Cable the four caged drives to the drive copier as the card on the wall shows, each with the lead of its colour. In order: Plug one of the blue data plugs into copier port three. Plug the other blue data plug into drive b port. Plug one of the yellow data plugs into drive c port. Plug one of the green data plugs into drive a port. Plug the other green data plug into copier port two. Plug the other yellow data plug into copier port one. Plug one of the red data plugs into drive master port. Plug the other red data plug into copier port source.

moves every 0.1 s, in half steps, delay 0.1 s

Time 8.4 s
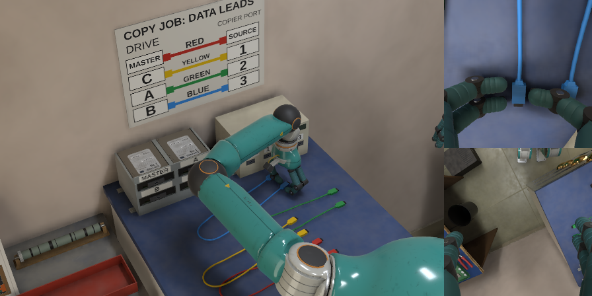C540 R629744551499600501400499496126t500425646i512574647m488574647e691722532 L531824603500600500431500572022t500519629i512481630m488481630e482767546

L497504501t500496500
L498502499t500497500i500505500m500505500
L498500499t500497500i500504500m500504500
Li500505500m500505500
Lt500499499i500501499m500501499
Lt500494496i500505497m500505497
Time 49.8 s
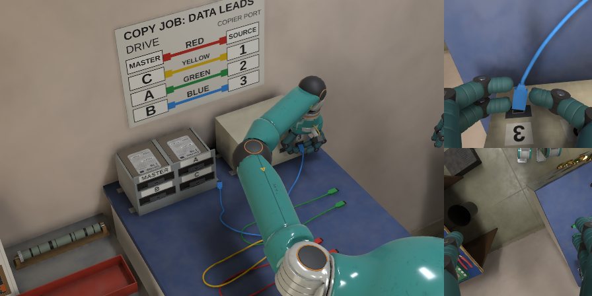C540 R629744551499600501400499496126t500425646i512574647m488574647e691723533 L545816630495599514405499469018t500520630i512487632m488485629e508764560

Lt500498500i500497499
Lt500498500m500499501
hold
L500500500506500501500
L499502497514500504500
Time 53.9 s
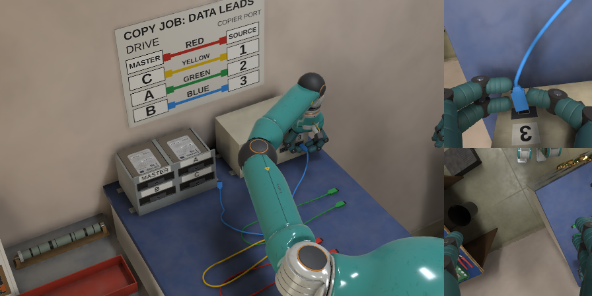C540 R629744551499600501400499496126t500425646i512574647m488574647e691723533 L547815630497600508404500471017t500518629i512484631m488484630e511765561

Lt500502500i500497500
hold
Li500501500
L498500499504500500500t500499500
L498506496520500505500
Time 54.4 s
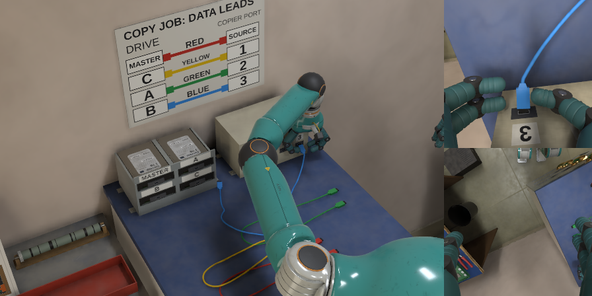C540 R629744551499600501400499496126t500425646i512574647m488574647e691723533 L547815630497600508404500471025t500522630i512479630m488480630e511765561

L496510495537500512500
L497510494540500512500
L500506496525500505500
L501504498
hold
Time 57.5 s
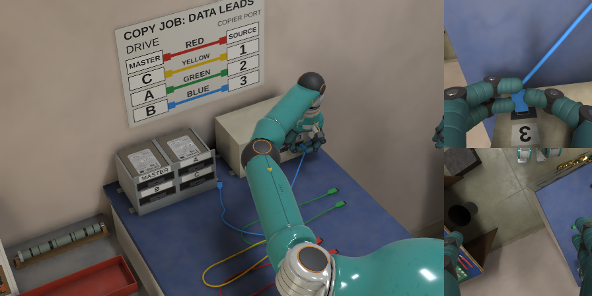C540 R629744550499600501400499496126t500425646i512574647m488574647e691722532 L547815630497600507404499471003t500514629i512497630m488491629e512765562

hold
hold
L496500514t500488492i500508494m500507496
L500500507t500496497i500498498m500500499
L501500503t500505500i500487500m500492501
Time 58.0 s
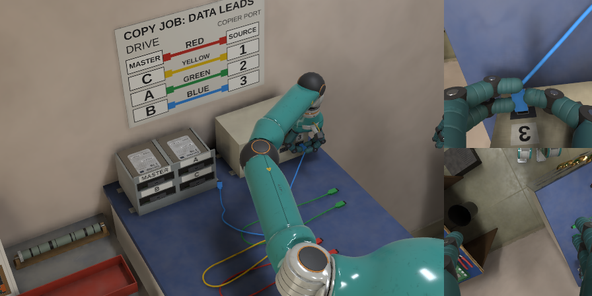C540 R629744550499600501400499496126t500425646i512574647m488574647e691723533 L546815630497600508404499471003t500514629i512497630m488491629e512765561

L499500502t500507501i500485500m500490501
Lt500507501i500486500m500489501
Lt500505500i500492500m500494501
Lt500502499i500497500m500498500
hold
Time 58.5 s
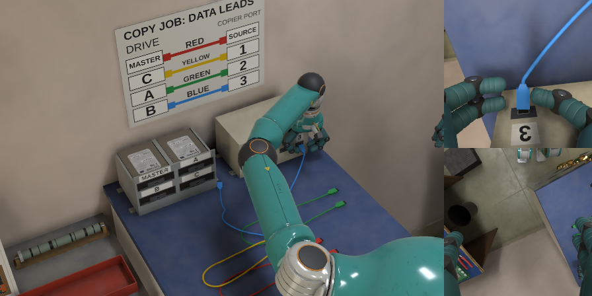C540 R629744551499600501400499496126t500425646i512574647m488574647e691723533 L547816630497600508404500471025t500522630i512479630m488480630e511765561

Lt500499500
L500500500503500502500
L499504497520500505500
L496510495538500511500
L493512491540502512500
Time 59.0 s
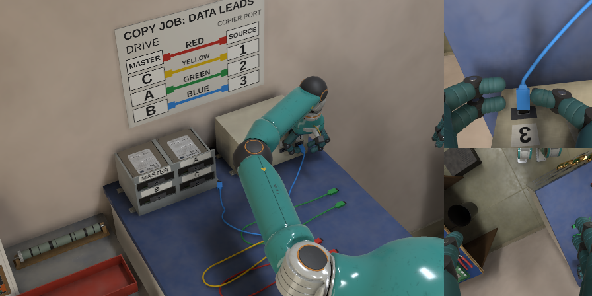C540 R629744551499600501400499496126t500425646i512574647m488574647e691723533 L546816630494598518404500471025t500521629i512479630m488480630e508765560

L499506495522502506500
L501502498
hold
L500500500500500500500
hold
Lt500495500i500505500m500505500
hold
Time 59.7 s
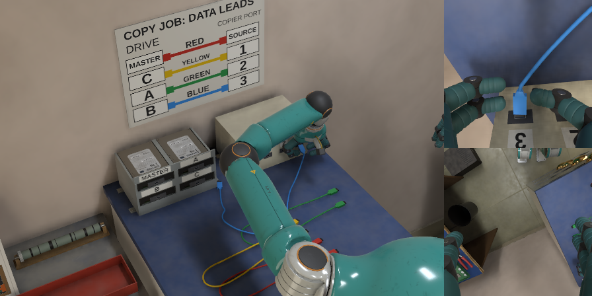C540 R629744551499600501400499496126t500425646i512574647m488574647e691723533 L546817630490594532404500471025t500521629i512479630m488480630e500764557

hold
Lt500497500i500505500m500505500
Li500505500m500505500
Lt500497500i500505500
Lt500497500i500505500m500505500
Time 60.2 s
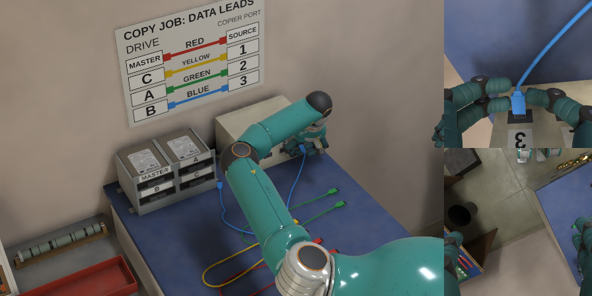C540 R629744551499600501400499496126t500425646i512574647m488574647e691723533 L546817630490594532404500471012t500516630i512486630m488486630e500764557

Lt500501500i500505500m500499500
Li500505500
Li500505500m500499499
Li500505500
Li500505500
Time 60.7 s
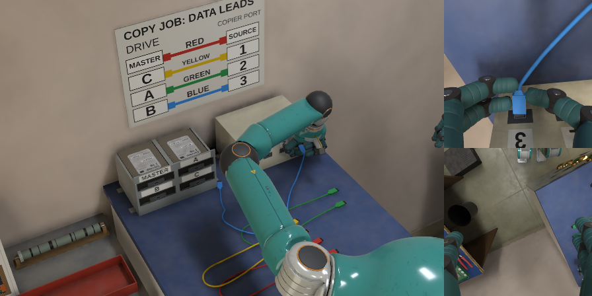C540 R629744551499600501400499496126t500425646i512574647m488574647e691723533 L546817630490594532404500471010t500516630i512493631m488487631e500764557

L500500500498500499500i500506499
L500500500492500498500t500497499i500502499m500501500
L503496502481500496500t500491496i500505496m500505498
L509490505466498491500t500486492i500509493m500510495
L510486506463500488500t500484491i500511492m500511494
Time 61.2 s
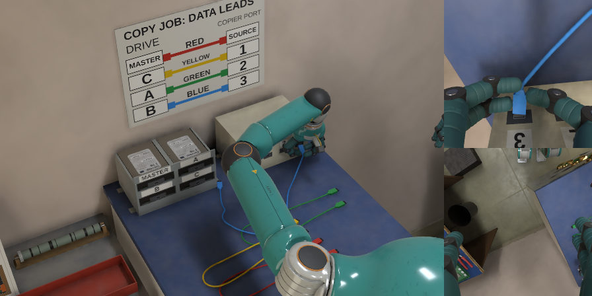C540 R629744551500600501400500496126t500425646i512574647m488574647e691723533 L546817630492596525404499471007t500516630i512496631m488488630e502764558

L508490507479500492500i500511493
L500496512i500511493
L495498520
L491498527
L489498526t500486492i500512493m500509495
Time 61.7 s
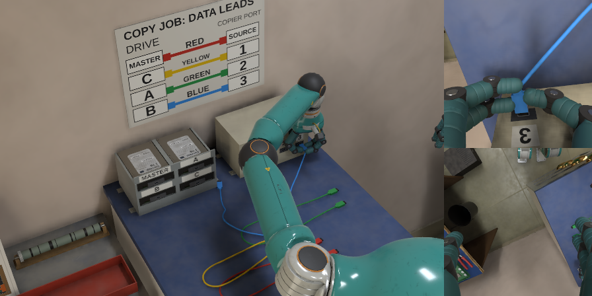C540 R629744551500600501400500496126t500425646i512574647m488574647e691722532 L547815630497600508404500470003t500514629i512496630m488490629e512765561

L490500524
Lm500509496
Lt500485491
hold
hold
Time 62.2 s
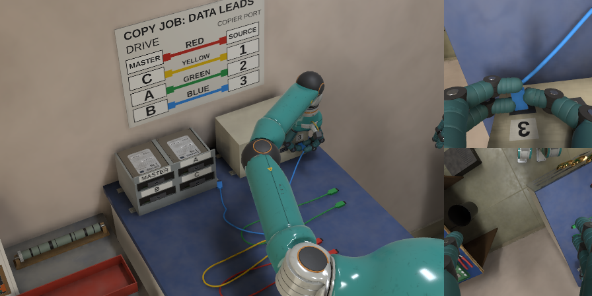C540 R629744550499600501400499496126t500425646i512574647m488574647e691722532 L546815631497600508404500470003t500514630i512496631m488491629e513765562

L500500507t500486491i500511493m500508496
L504500498t500493495i500502496m500502498
L505502496t500503500i500490499m500494501
L506502494t500507500i500486500m500490501
Lt500507500i500485500m500489501
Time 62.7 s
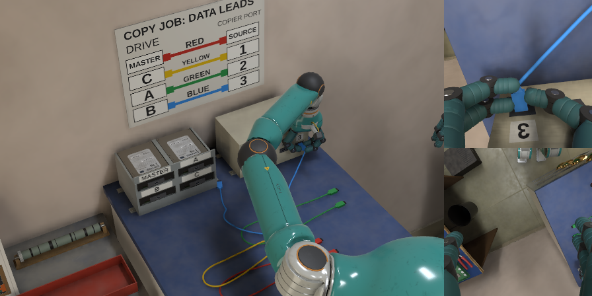C540 R629744551500600501400500496126t500425646i512574647m488574647e691723533 L546815631497600509405500470006t500515629i512493630m488489629e511765561

L501500498t500506500i500488501m500493501
Lt500503500i500495500
Lt500501500
Lt500499500i500501500
hold
L501492498t500500501i500499500m500499500
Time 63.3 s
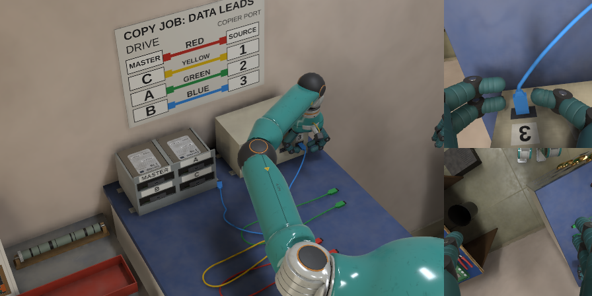C540 R629744551499600501400499496126t500425646i512574647m488574647e691723533 L547815630497600509404500471025t500522629i512479630m488480631e511765561

L503480495t500501500i500499500
L509470480497500498500
L521466461490500497500
L503470444488502497500
L465480433490504497500
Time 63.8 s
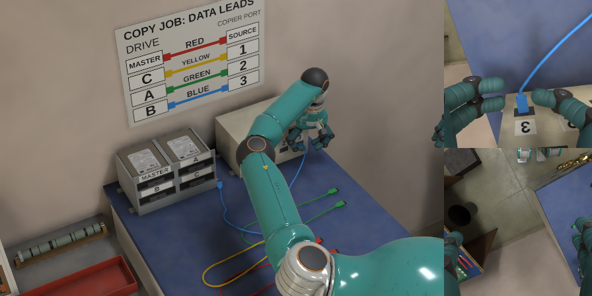C540 R629744551499600501400499496126t500425646i512574647m488574647e691723533 L549810626498600506404500471027t500522630i512479631m488479631e510762560

L426494433492504498500e405490460
L401504439496504500500e399492447
L392510448498506499500
L386510449498506499500
L388510450497506501500
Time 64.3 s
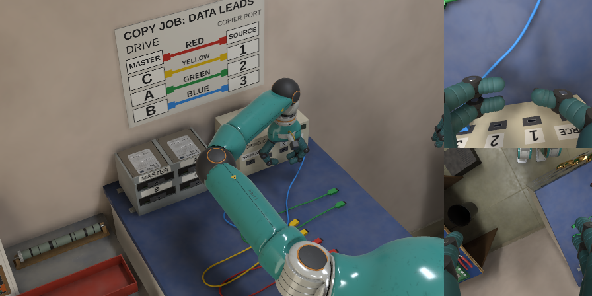C540 R629744551499600501400499496126t500425646i512574647m488574647e691722532 L530808609500600501403500475027t500522630i512479631m488479631e486760549

L388510450497506501500
L390510451
L393508453500504500500
L406510459500506500500
L421514465
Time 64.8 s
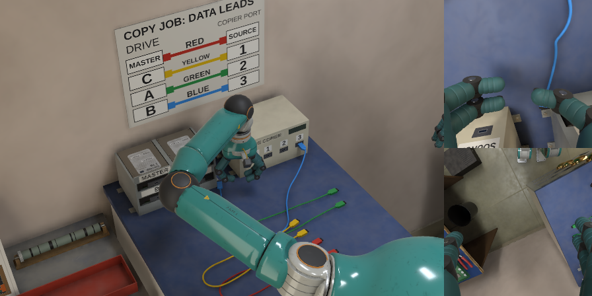C540 R629744551499600501400499496126t500425646i512574647m488574647e691722532 L498811594500600501402500480027t500522630i512479631m488479631e467761529

L444520476499502502500
L472526488
L492522498
hold
L500502500
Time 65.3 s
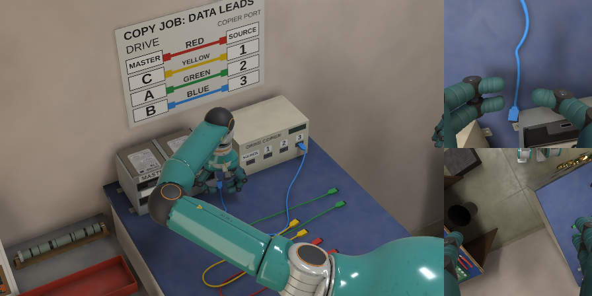C540 R629744551499600501400499496126t500425646i512574647m488574647e691722532 L488816590499600500402499482027t500522630i512479631m488479631e461762520

hold
hold
L500508500498502499500t500498500i500501500m500501500
L501518498498504499500t500494497i500504498m500504498
L501530498501504498500t500498500i500501500m500501500
L501536498501504498500t500495498i500504498m500504498
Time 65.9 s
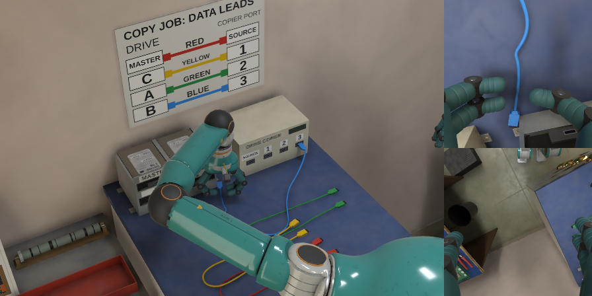C540 R629744551499600501400499496126t500425646i512574647m488574647e691722532 L488819590500600500401500483022t500519628i512480630m488481630e461762520

L498532499t500500501i500502501m500501501
L500522500t500499499i500502499m500502499
L500512500t500501501i500500501m500500501
Lt500498500i500502500m500502500
Lt500497499i500502500m500503500
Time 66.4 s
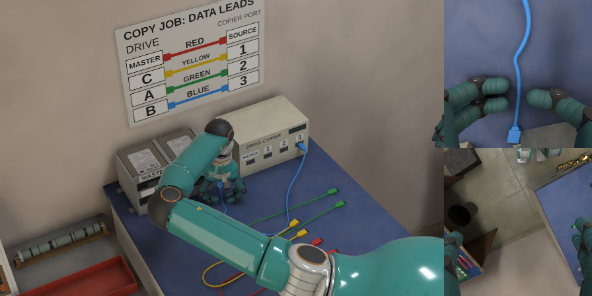C540 R629744551499600501400499496126t500425646i512574647m488574647e691722532 L488825590501600500401501485018t500518628i512483629m488483629e461764520

Lt500497499
Lt500497499i500503499m500503499
L500502500t500493497i500506498m500506498
Lt500489495i500510496m500509496
L500500500t500490495m500509497
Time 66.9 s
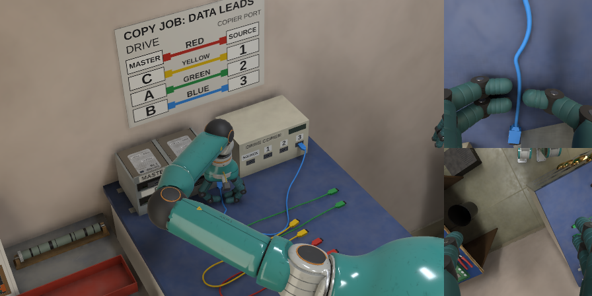C540 R629744551499600501400499496126t500425646i512574647m488574647e691722532 L488825590501600500401501485007t500512626i512487628m488488628e461764520

Lt500493497i500507498m500507498
Lt500495499i500505499m500506499
Lt500496500i500505500
Lt500495499i500505499m500505499
Lt500494498i500506499m500506499
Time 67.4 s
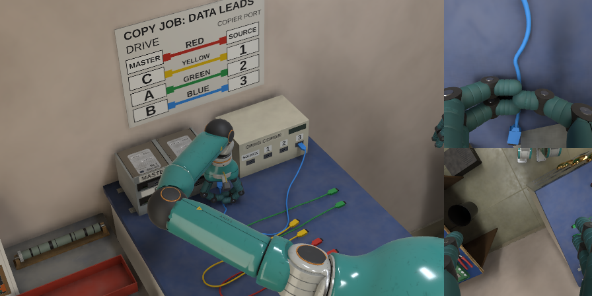C540 R629744551499600501400499496126t500425646i512574647m488574647e691722532 L488825590500600500401500485000t500504624i512495626m488496626e461764520

Lt500494498i500506499
Li500506498m500506498
Lt500493497i500506498m500507498
L499500495i500506497m500507497
L500500481
L500498465t500493496i500507496m500508496
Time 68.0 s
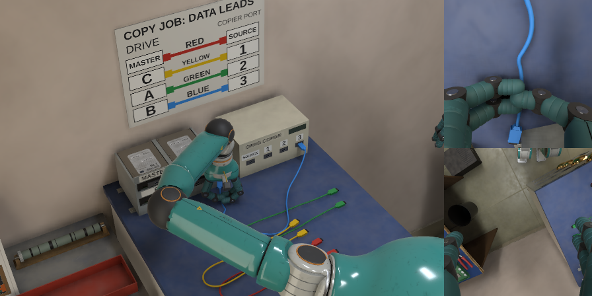C540 R629744551499600501400499496126t500425646i512574647m488574647e691722532 L488825589500600500401500485000t500501625i512498628m488498628e461764520

L497494450500498500500
L489494440500492500500
L471498434500484500500t500493496i500507496
L460502437500480500500
L461502444500480500500t500492496m500508496
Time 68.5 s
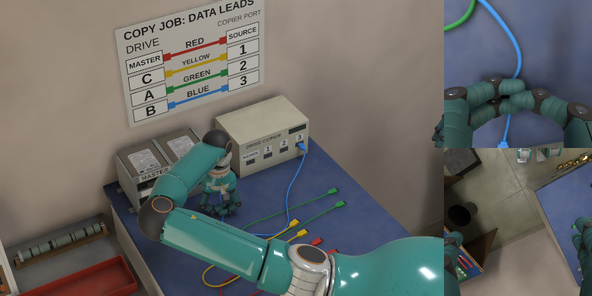C540 R629744551499600501400499496126t500425646i512574647m488574647e691722532 L487824578500600500402500480000t500501625i512498628m488498628e456761507

L465502456498482499500t500496498i500504498m500505498
L474500469498486499500t500497499i500504499m500504498
L483502481500492500500t500499500i500502499m500503499
L493500491
Lt500499500i500502499m500502499
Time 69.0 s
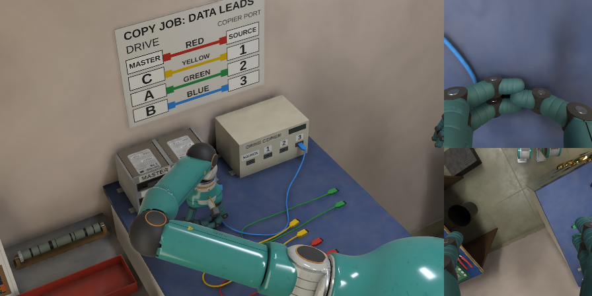C540 R629744551499600501400499496126t500425646i512574647m488574647e691722532 L478824565500600501406500465000t500501627i512498629m488498629e454757494

hold
Lt500498499
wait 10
L500488500t500501500i500501499m500501499
L500476504t500507501i500494500m500494500
L509472524500504500500t500514503i500487501m500487501
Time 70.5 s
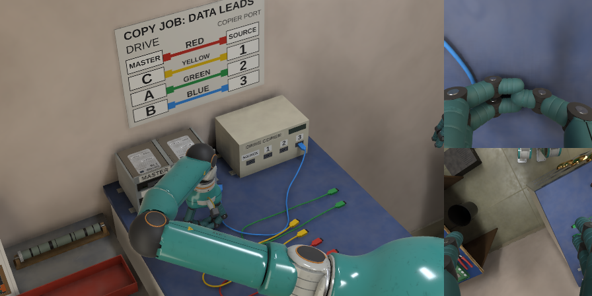C540 R629744551499600501400499496126t500425646i512574647m488574647e691722532 L477824565500600500406500465000t500502627i512498630m488497630e454757494

L521478547500510500500t500515504i500486501m500486501
L530490571500514500500t500511502i500489501
L536500584500516500500t500506500
L535504579500516500500e525518584
L529504566500514500500m500499500
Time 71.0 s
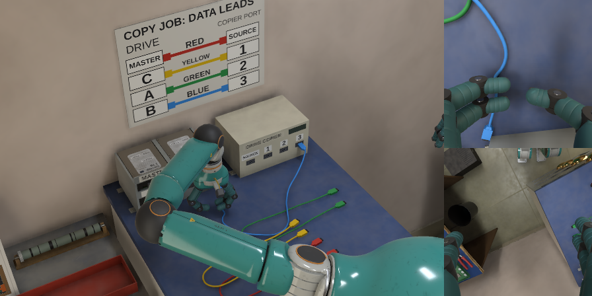C540 R629744551500600501400500496126t500425646i512574647m488574647e691722532 L483819579501600500403501474017t500518630i512483631m488484631e457761509

L520502549502510501500
L514502531502506501500
L507500516
hold
hold
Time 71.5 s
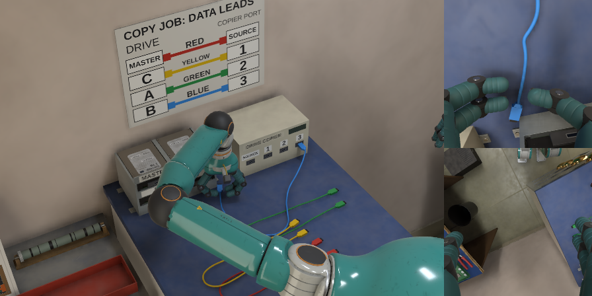C540 R629744551499600501400500496126t500425646i512574647m488574647e691722533 L488820591500600500402500482019t500519629i512483631m488483631e461763521

hold
L495514497499514502500
L491526495497528501500
L493526496498520499500
L498522499
L500516500500502500500
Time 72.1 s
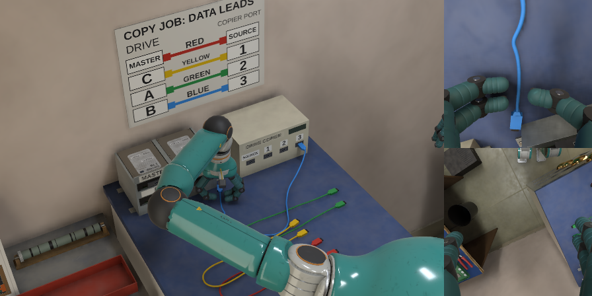C540 R629744551499600501400499496126t500425646i512574647m488574647e691723533 L487823590500600500400500494019t500519629i512483631m488483631e461764520

L500514500
hold
Lm500499501
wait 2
Lt500495501i500504501m500504501
hold
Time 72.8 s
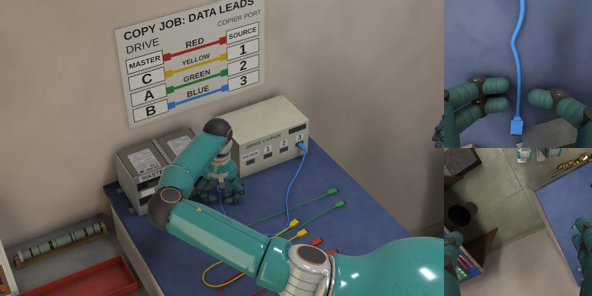C540 R629744551499600501400499496126t500425646i512574647m488574647e691723533 L487825590500600500400500495019t500519629i512483630m488483630e461765520

hold
Lt500497501i500504501m500504501
Lt500497501i500504501m500504501
Li500504501m500504501
Lt500497500i500505500m500504500
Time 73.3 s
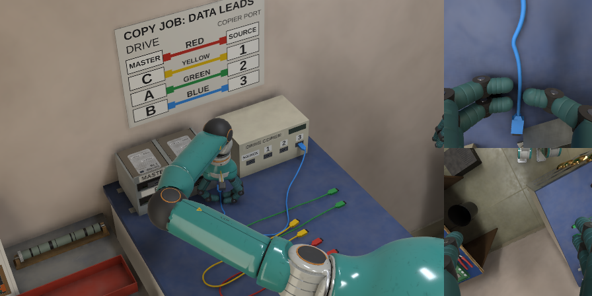C540 R629744551499600501400499496126t500425646i512574647m488574647e691723533 L487825590500600500400500495009t500513629i512488630m488488630e461765520

Lt500497500i500505500m500504500
Lt500497501m500504501
Lt500497501i500504501m500504501
Lt500497501i500504501m500504501
Lt500496501i500504501m500504501
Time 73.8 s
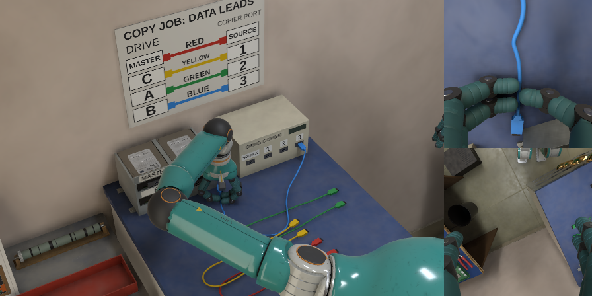C540 R629744551499600501400499496126t500425646i512574647m488574647e691723533 L487825590500600500400500495000t500510629i512493630m488493630e461765520

Li500505500m500505500
Lt500501500i500505500m500505500
L497512498t500500499i500501499m500501499
L497506498t500494496i500504497m500504497
L496502495t500489493i500508495m500508495
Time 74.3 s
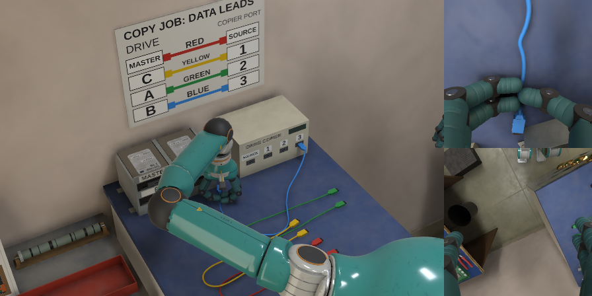C540 R629744551499600501400499496126t500425646i512574647m488574647e691723532 L488824590500600500400500495000t500510630i512496631m488496631e461765520

L496502486t500485491i500511493m500511493
L498502476
L500502465500498500500
L497502459500496500500
L489502452500490500500m500511494
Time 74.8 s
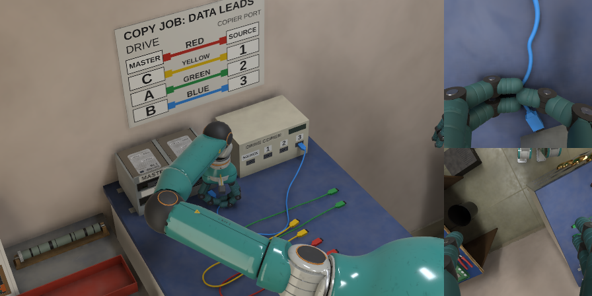C540 R629744551499600501400499496126t500425646i512574647m488574647e691722533 L487825585500600500400500495000t500507629i512496630m488496630e459764516

L481502449500482500500
L473502451500474500500
L469504458500472500500i500511493
L469504463500474500500
L473502470498478499500
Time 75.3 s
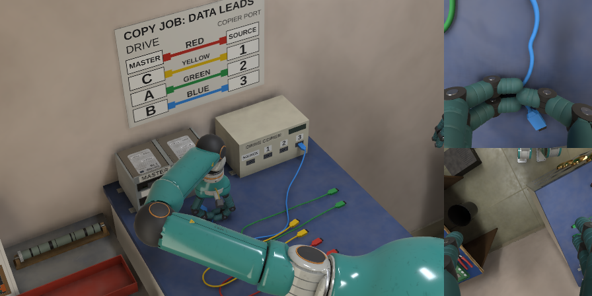C540 R629744551499600501400499496126t500425646i512574647m488574647e691722533 L483825574500600500402500480000t500507629i512497630m488497630e455760503

L479502476498482499500
L486504485500490500500
L492504493500496500500
hold
hold
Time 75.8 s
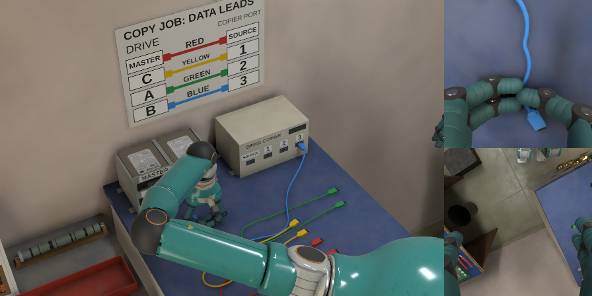C540 R629744551499600501400499496126t500425646i512574647m488574647e691723533 L477825568500600500407500464000t500507629i512497630m488497630e455758497

hold
L500500500t500489491i500509494m500509494
L500498500t500498497i500500498m500499498
L499488502t500509500i500488500m500487500
L498476503500498500500t500515500i500485500m500485500
L490468513500484500500t500516501i500483501m500482501
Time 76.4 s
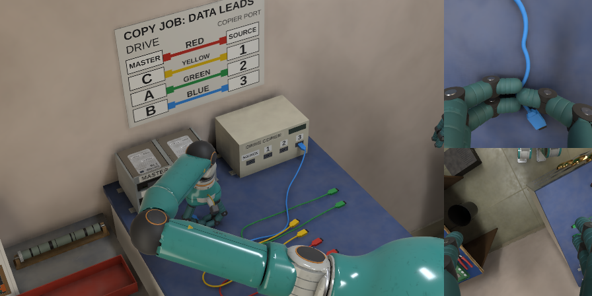C540 R629744551499600501400500496126t500425646i512574647m488574647e691723533 L477824567500600500407500464000t500507629i512496630m488496630e455758497

L480470523500470500500t500509501i500490501m500490501
L474480529500462500500
L472490528500462500500
L478494522500470500500
L485496514500478500500
